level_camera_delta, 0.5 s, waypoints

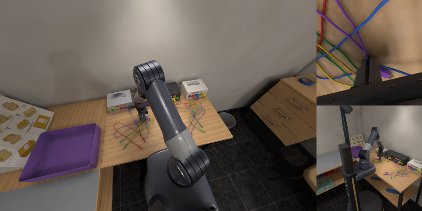R -120 756 432, 4 99 -13, -19 13 97, 5. Base. Head -12 53. Camera 770, 0 80 61, 100 0 0

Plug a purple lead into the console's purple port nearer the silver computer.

R500500499499500500520 B500500500
